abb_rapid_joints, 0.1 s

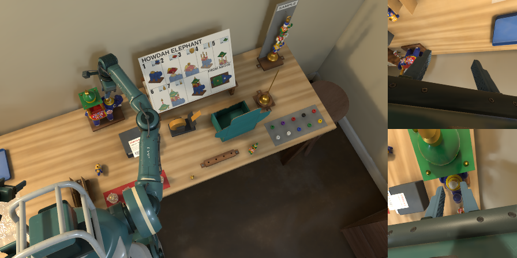R joints 93 29 -90 40 -73 89 104, 629 -261 984, 0 28 -96, 100 -3 -1, 30. L joints 131 74 -130 138 79 -52 -147, 401 210 1005, 48 -32 -82, 56 83 0, 76. Torso joints 381. Base. Camera -172 -271 2325, 32 -18 -93, -45 -89 2
T_ROB_R: MoveAbsJ [92.9,28.6,-90.4,40.2,-73.2,89.2,103.6], vmax, fine, tool0;
T_ROB_R: g_MoveTo 29.7;
T_ROB_L: MoveAbsJ [130.9,74.0,-129.6,137.7,78.9,-51.6,-147.1], vmax, fine, tool0;
T_ROB_L: g_MoveTo 75.7;
Set_torso [381.2];
Set_base [0.0,0.0,0.0];

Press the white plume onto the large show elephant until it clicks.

T_ROB_R: MoveAbsJ [98.0,26.6,-89.8,36.5,-72.8,95.0,103.5], vmax, fine, tool0;
